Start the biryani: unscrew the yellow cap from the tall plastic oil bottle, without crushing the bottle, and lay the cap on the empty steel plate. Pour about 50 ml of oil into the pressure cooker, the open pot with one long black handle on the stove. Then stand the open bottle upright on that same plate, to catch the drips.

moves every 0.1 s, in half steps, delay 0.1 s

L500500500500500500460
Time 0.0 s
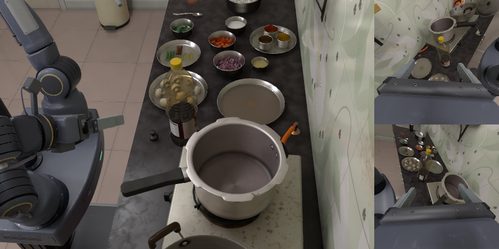C549 R443655390556553564583460461110e337640332 L452655513552555434414530458110e358626506

R499502502 L502500496502500501460
R500504504 L504502491504502500460
R502510510502502501500 L511504479511502501500
R505518518504504502500 L517508466519504503500
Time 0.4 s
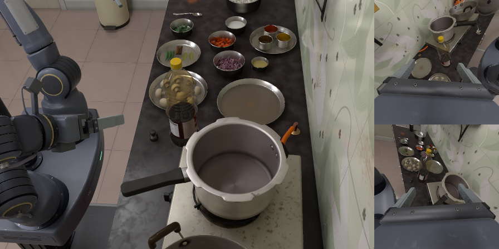C549 R443656391556553564583460461110e337640332 L453655511551557436414531460100e357626506

R505526525504506502500 L522512455529510501460
R508532533505508503500 L528514444537516498470
R509538540507510504500 L531516437542524496500
R510546547507510504500 L533516438546532494500
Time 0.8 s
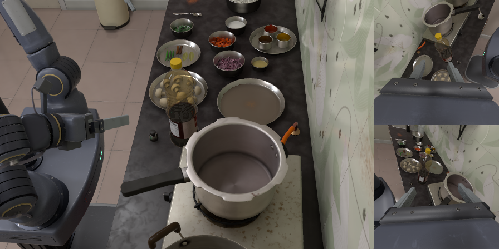C549 R445662398558551563581463454110e338638334 L458658500544572447411540479055e359625506

R513550551507512504500 L531514442548540488500
R513552555510512503500 L531514442549548486500
R511550555510512503500 L527514446549554486500
R513554555510510503500 L526512448550562485500
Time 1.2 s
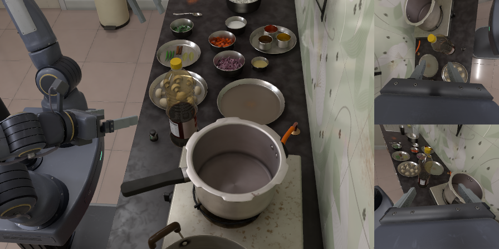C549 R447673409563549561578468446110e343634337 L465662488536585462415547525055e367624508

R513552555512510504500 L522510455546568483500
R513550555512510504500 L520510461544574484500
R514550554513510502500 L518510464543580486500
R515552555513510502500 L517510466542584487500
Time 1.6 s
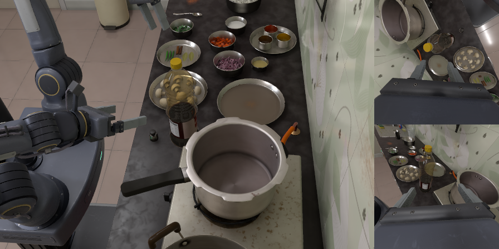C549 R451685421566546560574475437110e357626340 L470664479529592475449537578055e377622509

R515550555513510502500 L516508468539588488500
R515548555514510503500 L513506473536588487500
R514548556515508501500 L510506476535592488500
R516548557518506500500 L509506478534596490500
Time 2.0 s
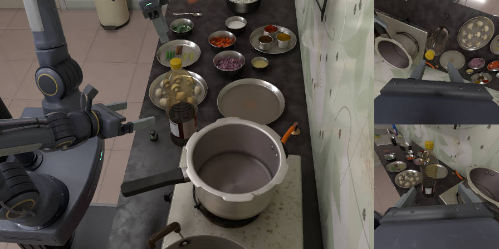C549 R454696433569541559570483430110e379619351 L473666473524596484512514598055e385621507

R518546554518506500500 L508506479533598492500
R519544552520504501500 L507506481530600493500
R518538545519502498500 L506504483529602492500
R517528538519500498500 L505504485528602494500
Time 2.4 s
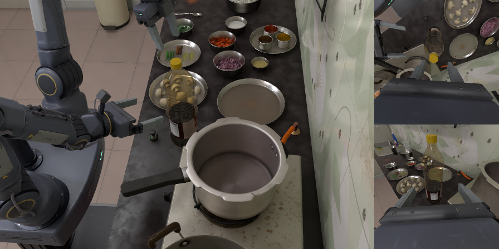C549 R458705444571533562568493427110e401619369 L475667469520598490575491565055e392620505

R515518528515500496500 L503504486527602495500
R513512520513498497500 L502504487527604495500
R508506511510498498500e543520508 L501502489524604496500
R504504506507498499500e533516496 L502502492522606495500
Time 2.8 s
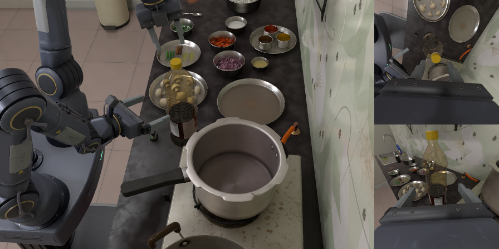C549 R461708449571526566568499427110e413624375 L476668467517598495598483494055e396620503

L502504492520602496500
R498498499501500498500 L501502494519600498500
L500502496519592498500
R498500499 L500502496514578498500
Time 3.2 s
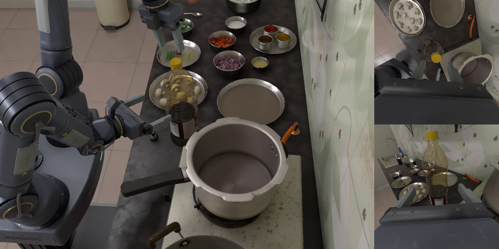C549 R462708449571524566568500427110e415625375 L477669465516599497569487429055e398620502

L497500496510556498500
L496498498507534499500
L498498499504518500500
hold
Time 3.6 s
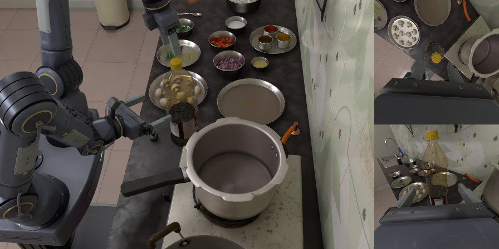C549 R462709449571524566568500427110e416625375 L477669465515599498545491411055e399620502

hold
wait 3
R496498498 L495498497
hold
hold
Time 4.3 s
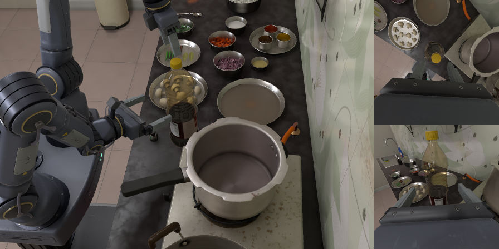C549 R462709449571524566568500427110e415625375 L477669465515599498545491411055e399620502

R496498498 L496498500
hold
hold
R501500503 L498502499
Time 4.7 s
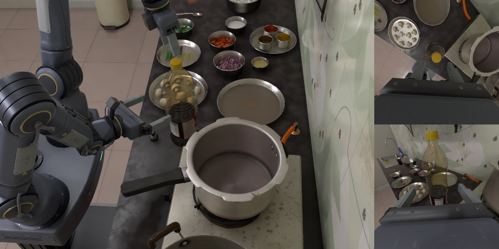C549 R461708449571524566568500427110e415625375 L476669465515599498545491411055e399620502

R507502508 L501504498501500503500
R518506518e525514508 L501512498501500507500
R530510529e539522506 L503520499503500513500
R541514538e547528514 L503530499503500517500
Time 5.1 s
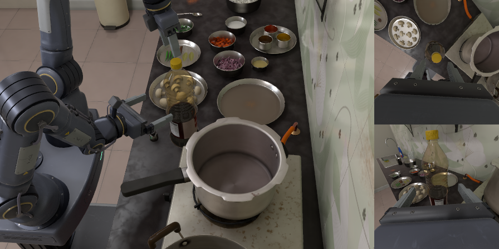C549 R466710453571524566568500427110e420627376 L477672465510599499545494411055e402620501

R549516549e544530529 L503536499503500517500
R552518553e542530537 L503536499502500514500
R552518553e538530537 L501532498
R545514545e536530527 L498526499
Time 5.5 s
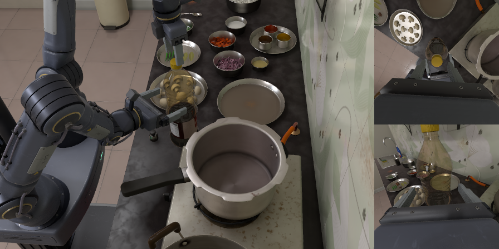C549 R477714463571524566568500427110e429634383 L478679465500600500545500411055e408621499

R534510535500500500497e535530511 L496520498500500500497
R524508523e529526501 L496514498
R515506514e517516502 L498510499
R508502506
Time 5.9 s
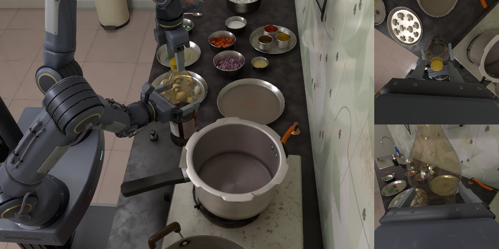C549 R483716469571525566568500427110e434639385 L478683465500600500545500411055e408622500

R501498503500500500497 L496500498500500500497
R498498499
R496498498500500500497 L497498496500500500497
hold
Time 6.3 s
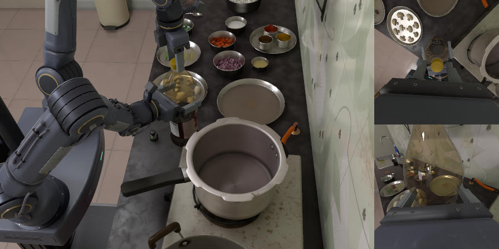C549 R484716470571525566568500427101e435639385 L478683465500600500545500411047e408621500

R498498499501500498497 L498498499500500500497
hold
R498498499500500500497 L498498499500500500497
hold
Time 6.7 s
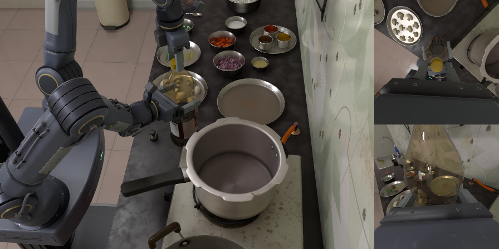C549 R484716470571524566568500427095e435639385 L478683465500600500545500411041e408621500

R496498498500500500497 L496498498500500500497
hold
R498498499500500500497 L498498499500500500497
hold
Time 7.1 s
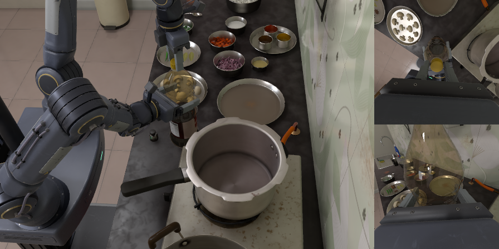C549 R483716470571525566568500427089e435639385 L478683465500600500545500411035e408621500

R498498499500500500497 L498500499500500500497
hold
R496498498500500500497 L496500498501500498497
hold
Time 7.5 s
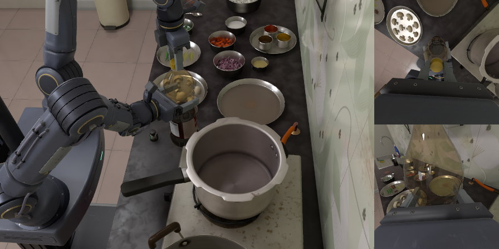C549 R484716470571525566568500427084e435639385 L478683465500600500545500411031e408621500

R498500499500500500497 L496498498500500500500
hold
R498500499500500500497
hold
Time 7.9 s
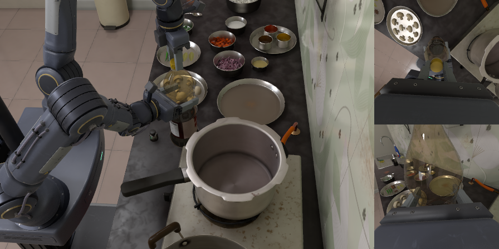C549 R484716470571525566568500427081e435639385 L478683465500600500545500411031e408621500

hold
R498500499500500500497 L496498498500492500490
L498498499500480500490
L498498499500462500490
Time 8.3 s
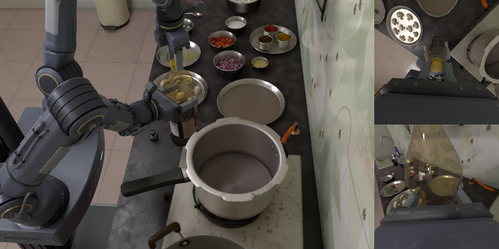C549 R484716470571525566568500427080e435639385 L478683465500600500549500413031e408621500

L498498499500442500500
L496498498500420500500
L496498498500404500500
L496498498500394500500
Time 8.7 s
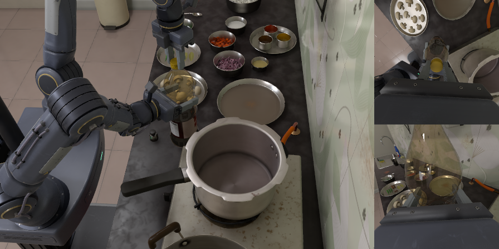C549 R484716470571525566568500427079e435639385 L478683465500600500583500445030e407621499

L496498498500392500500
L496498498500390500500
L496498498500390500500
L498498499500392500500
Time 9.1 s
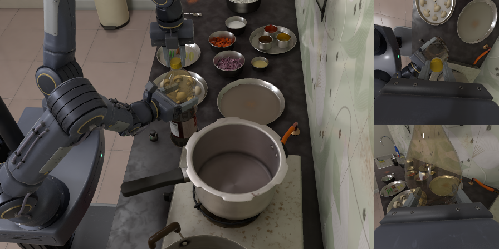C549 R484716470571525566568500427079e435639385 L478683465500600500598500520030e407621498

L498498499500390500500
L498498499500390500500
L498498499500390500500
L498498499500392500500
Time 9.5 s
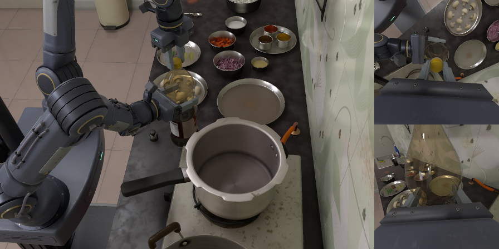C549 R484716470571525566568500427079e435639385 L478683465500600500553500585030e406620496

L498498499500392500500
L498498499500390500500
L498498499500392500500
L498498499500388500500
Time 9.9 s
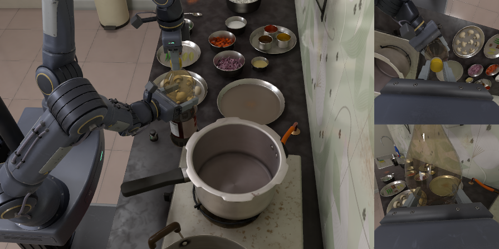C549 R484716470571525566568500427079e435639385 L478683465500600500476500597030e406620495

L498498499500390500500
L498498499500390500500
L498498499500390500500e495496487
L498498499500390500500
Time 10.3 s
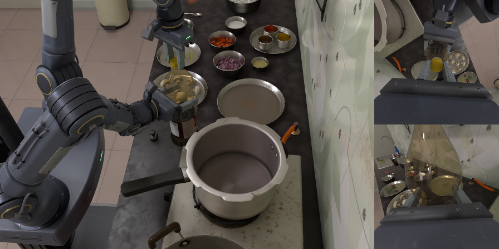C549 R484716470571525566568500427079e435639385 L478683465500600500414500551030e406619493

L496498498501390498500
L497498501501388498500
L497498501500390500500
L498498499500392500500
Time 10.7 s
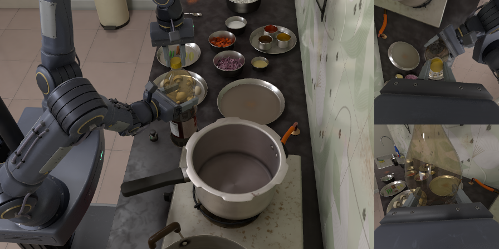C549 R484716470571525566568500427079e435639385 L478683465500600500404500474030e405619491

L496498498500402500500
L496498498500428500500
L498496499500452500500
L498492499500476500500
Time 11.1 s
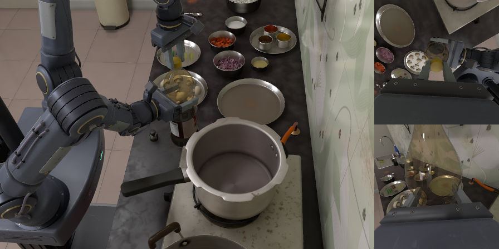C549 R484716470571525566568500427079e435639385 L478682465500600500437500422030e404618490

L496484498
L496470498
L498458499
L498462499
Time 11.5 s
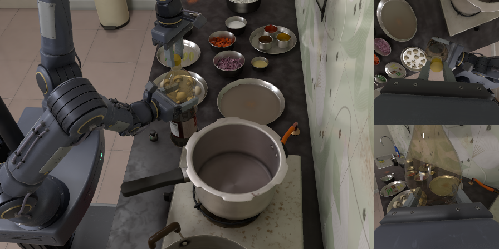C549 R484716470571525566568500427079e435639385 L478678465500600500442500418030e404618490

L496474498
L496486498
hold
hold
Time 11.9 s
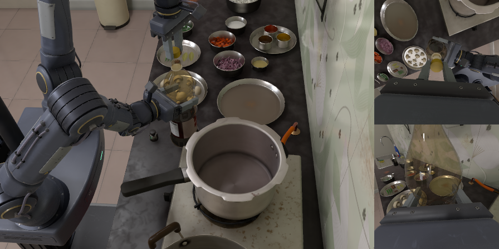C549 R484716470571525566568500427079e435639385 L478673465500600500442500419030e404618490

hold
R496498498500500500531 L507502504502498496500
L519504512501496494500
L539508521501492489500
L556514532502488483500
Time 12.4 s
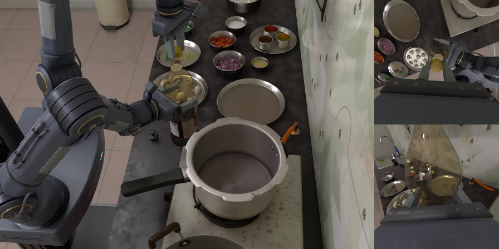C549 R484716470571525566568500427079e435639385 L481674467503600500444502417030e405619490

L572524540504486479500
L581534549503484477500
R493496492 L581544549501484476500
R482494482 L576554549500484478500
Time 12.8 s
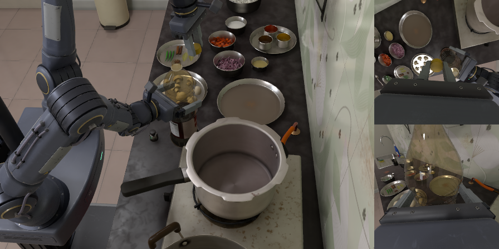C549 R483716469571525566568500427110e434638384 L499682477519598503455511411030e411620488

R466486470 L569564545499484479500
R451480455 L561572544498484481500
R438476440 L551580541496484485500
R436470430e447460449 L542586537497486487500
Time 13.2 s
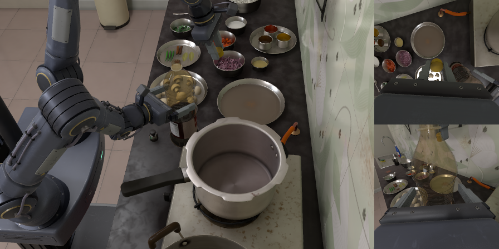C549 R475713462571525566568500427110e429633378 L512695486529595504466515407030e419622486

R451458424496500503500e419450433 L533592532498488490500
R471444419491502504500 L524598528496488494500
R493436416487504507500 L517600524496488496500
R506434420484504510500 L510600521496490498500e553530488
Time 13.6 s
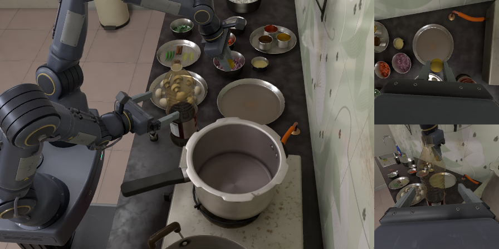C549 R467704446571529564568498426110e407623361 L519715493534594505476514404030e429627485

R516430423484504510500 L504604520496492500500e555534485
R522430424484504510500 L498602517497492501500e555538485
R527432424483506512500 L496600516496492503500e553540488
R527434424481506511500 L496594513496492503500
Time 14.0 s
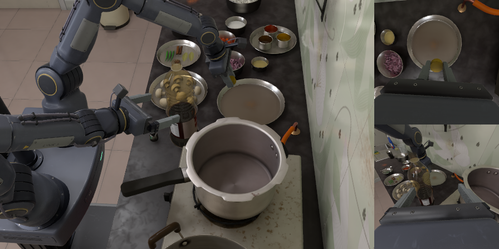C549 R472687427570543557565494424110e382620350 L520739497533594505483511402030e440635482

R524436425481504511500 L496586513497494501500
R526438421481504511500 L495574511499494502500
R527438419481506511500 L496562509499496502500
R524440420480506513500 L497548505
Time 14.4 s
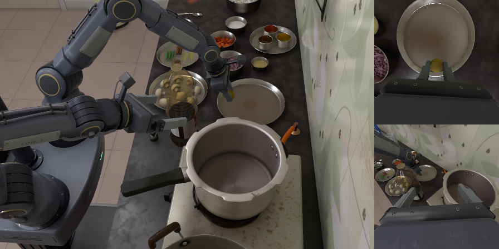C549 R477675413568554549564489424110e371621347 L519755499531595505487510401030e449643483

R523442422480506513500 L496534503
R524444425481506511500 L497524501
R520454436485506508500 L498514499
R513464451487504507500 L500508500
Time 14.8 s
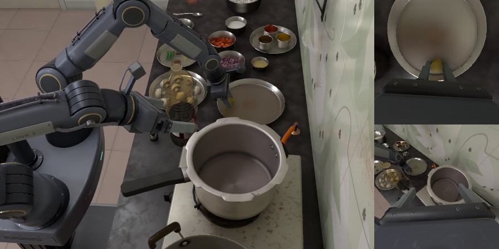C549 R483663397565565538561484423110e371621348 L519762500531595505487510401030e451647484

R508476466491502504500 L498502499
R506484479495502502500
R502494492
hold
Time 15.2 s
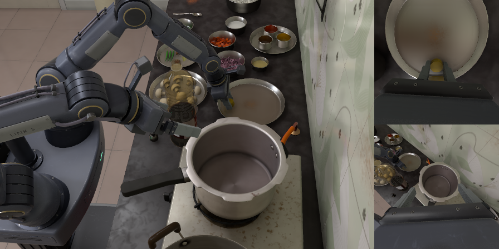C549 R485659391564569533560481423110e373621348 L519763500531595505487510401030e452647484

hold
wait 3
R499498502
hold
hold
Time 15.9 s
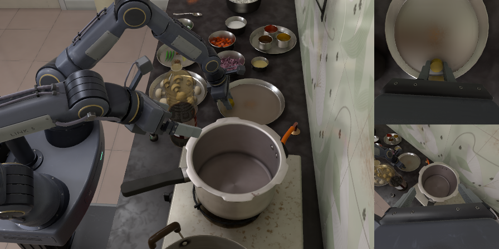C549 R485659391564569533560481422110e373621348 L519763500531595505487509401030e452647484

hold
L500500500500498500512
hold
hold
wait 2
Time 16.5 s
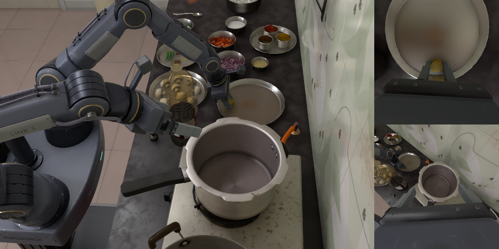C549 R485659391564569533560481423110e373621348 L519763500531595505488509401039e452647484

hold
R496498500 L497498501
hold
hold
